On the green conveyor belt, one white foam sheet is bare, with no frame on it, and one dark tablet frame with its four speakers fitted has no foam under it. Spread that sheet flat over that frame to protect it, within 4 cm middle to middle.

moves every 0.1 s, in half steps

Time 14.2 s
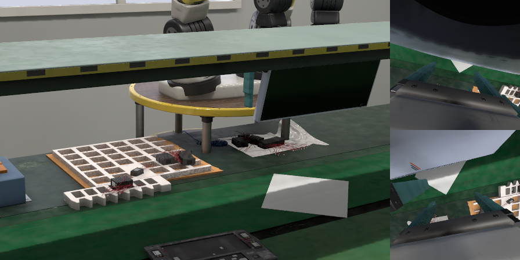C515 R550595660500600500414500449110e505472713 L583593662500600500414500449110e581480738

R500498502 L500498502
Le491502494
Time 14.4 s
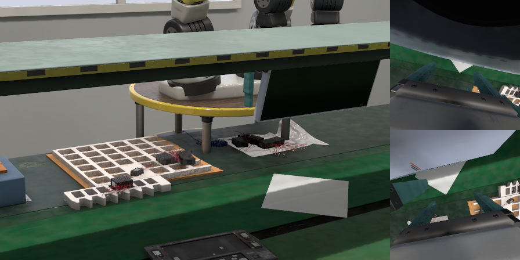C515 R550595660500600500414500449110e505472713 L584593662500600500414500449110e581480738

Le472500492
L498500502e461498490
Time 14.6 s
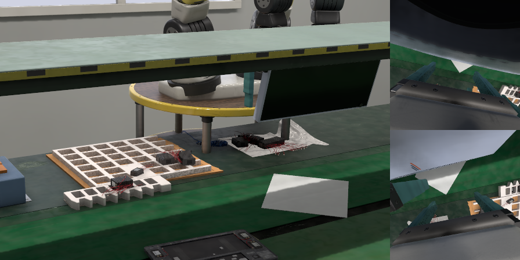C515 R550595660500600500414500449110e505472713 L583593662500600500414500449110e578480738

Le457500489
Le457502489
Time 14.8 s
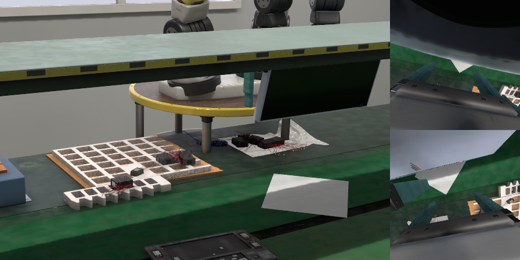C515 R550595660500600500414500449110e505472713 L583593662500600500414500449110e573480737

Le457502489
Le454504487
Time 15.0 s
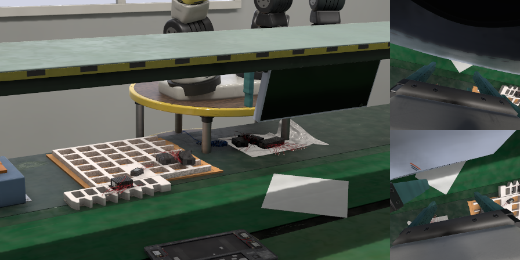C515 R550595660500600500414500449110e505472713 L583593662500600500414500449110e568480736

Le454506487
Le454508485
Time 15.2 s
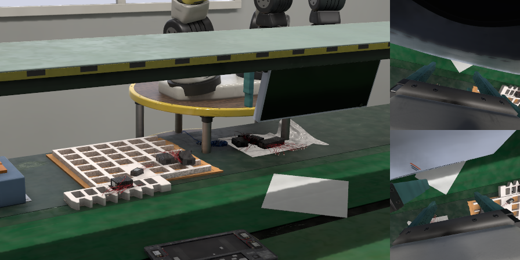C515 R550595660500600500414500449110e505472713 L583593662500600500414500449110e563480735

Le452512486
R490498500 L497502503498500498460e455510489
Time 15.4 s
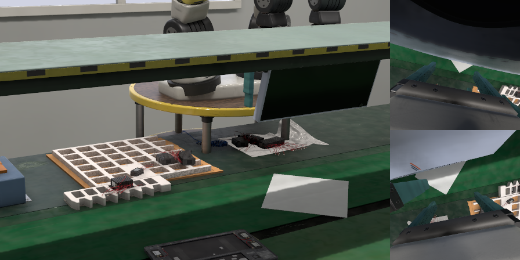C515 R550595660500600500414500448110e505472713 L583593662500600500414500449110e558481734

R471496496 L489512506493500495460e467502501
R447494489 L482528510488500492460
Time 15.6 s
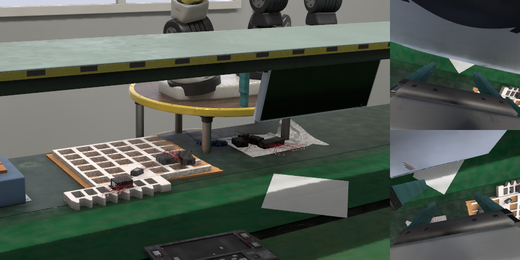C515 R547595659500600500414500448110e504471713 L582595662501600498414500449109e554481735

R422492482 L474540514481500488500
R407490477 L468550513477500487460
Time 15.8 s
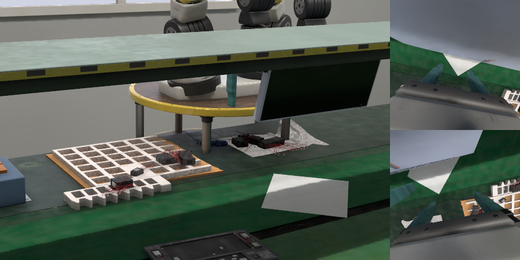C515 R536594657500600500414500448110e500471714 L579601664507599489414500449070e551480737

R403490478 L468552513476500485474
R405490477 L472554512476498485500
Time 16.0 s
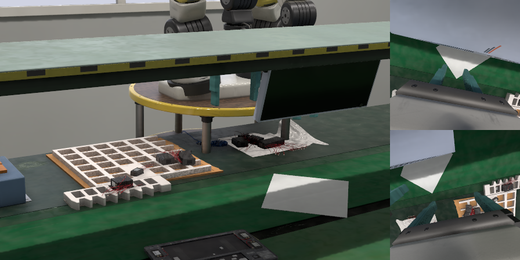C515 R525593654500600500414500448110e496470716 L575607665512597480414501449044e547480739

R403490476 L474554512477498487500
R403490476 L476554511477500487500
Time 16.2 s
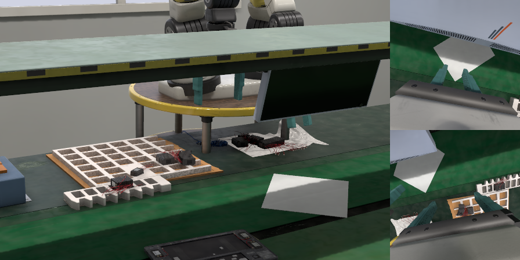C515 R515592651500600500414501448110e492470717 L572613666517594472415500448044e542481739

R405490477 L477556509476500485500
R405490477 L477556509476500485500
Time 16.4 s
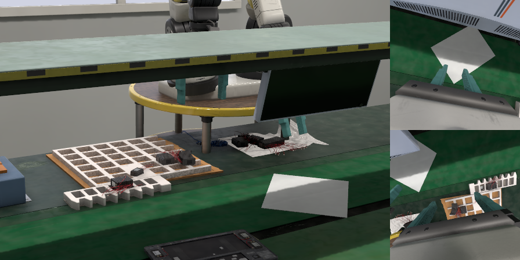C515 R504591648500600500414501448110e490470717 L570619667523590464415501448044e537483737

R405490477 L479556509477500487500
R403490478 L479556509477500487500
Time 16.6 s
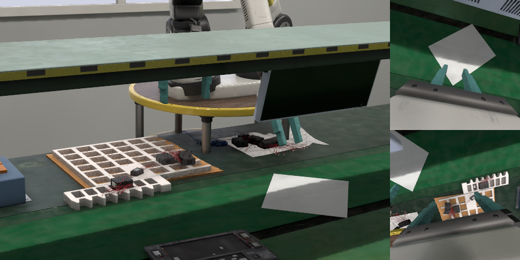C515 R494590646501600500414501448110e488470717 L568626667527586456415500448044e531488734

R405490475 L481556508475500487500
R409490478 L483552508477500487500e452562459
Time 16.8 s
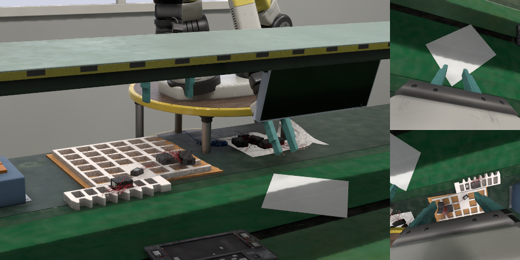C515 R485590644501600500414501449110e486471716 L566631668530581451415500448044e525494730

R429492484 L487542507481500490500
R451494490 L493528506488500492500
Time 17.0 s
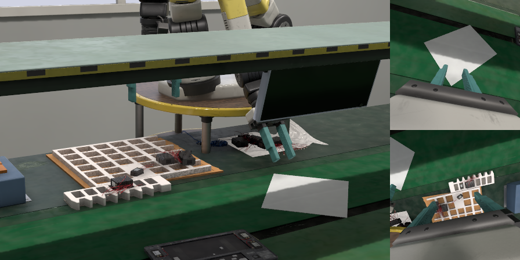C515 R477589642500600500414501448110e484471715 L564636669534576445415500447044e520500726

R479496496 L497512503
L498502502498500498500
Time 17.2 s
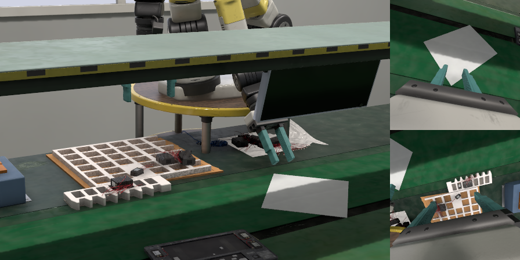C515 R474589641500600500414501448110e484472714 L564637669535574443415500447044e518503725

L500498502
hold
hold
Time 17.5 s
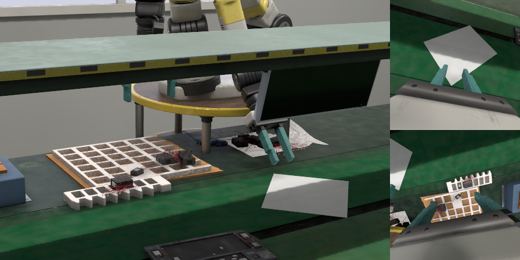C515 R474589641500600500414500449110e484472714 L564637669535574443415500448044e518503725

hold
R501496504
R501496506
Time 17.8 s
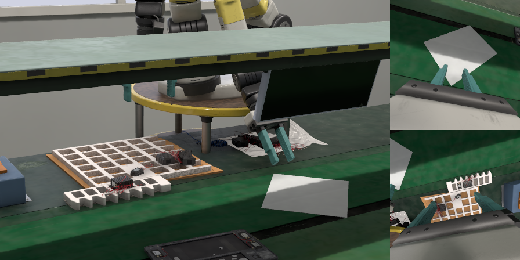C515 R474588641500600500414500449110e484472714 L564637669535574443415500448044e518503725

hold
hold
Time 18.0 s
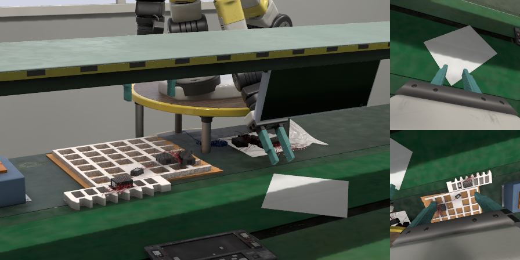C515 R474588641500600500414500448110e484472714 L564637669535574443415500448044e518503725

L500522502
L500544500
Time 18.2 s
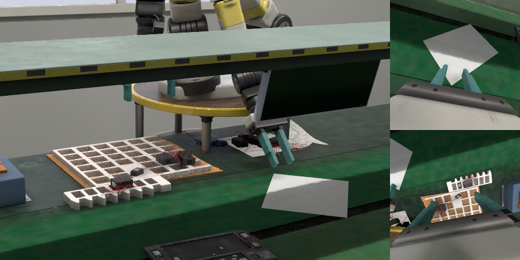C515 R474588641500600500414500448110e484472714 L564641669535574443415500448044e517505723

L500542500
L500530502
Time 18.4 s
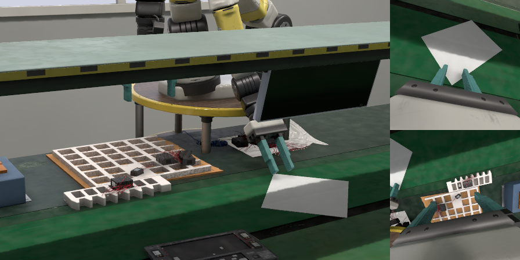C515 R474588641500600500414500449110e484472714 L564644668536574443415500447044e517510720

L500520502
L500512502
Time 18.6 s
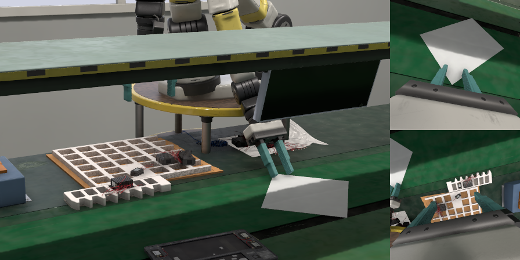C515 R474588641500600500414500449110e484472714 L564647668535574443415500448044e517512718

L500506502
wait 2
L502504502500500500496
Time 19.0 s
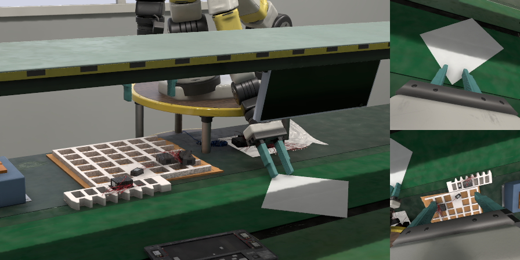C515 R474588641500600500414500449110e484472714 L564647668535574443415500447044e517513718

L502506502
L500508502500500500490
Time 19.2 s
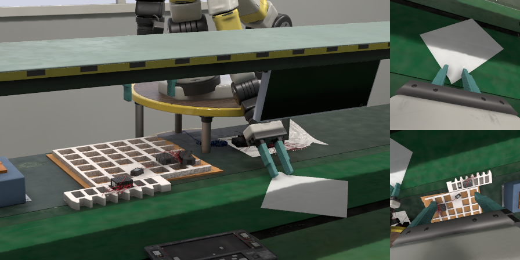C515 R474588641500600500414500449110e484472714 L564647668536574442415500447035e517513718

hold
L501506504502500502494
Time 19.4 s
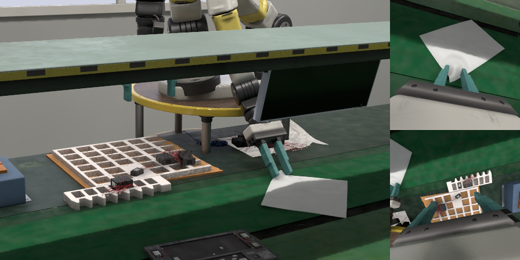C515 R474588641500600500414500449110e484472714 L564647668536573442415500447030e516513718

hold
L501504504502500502490
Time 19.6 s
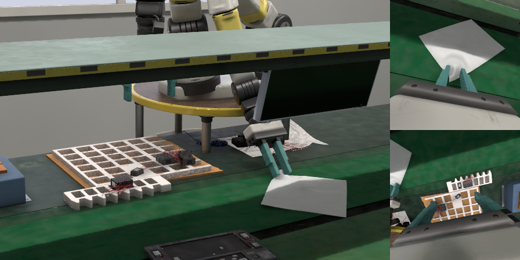C515 R474588641500600500414500449110e484472714 L564647668536574443415500447030e517513718

hold
L500506502500500500490
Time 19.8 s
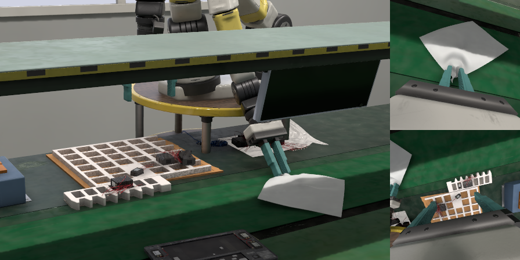C515 R474588641500600500414500449110e484472714 L564647668535574443415500447013e517512718

hold
L501504504500500502494
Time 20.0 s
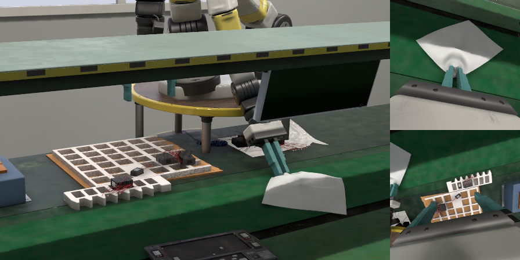C515 R474588641500600500414500449110e484472714 L564647668536574443415500447009e516513718

L501504504500502502494
L500506502
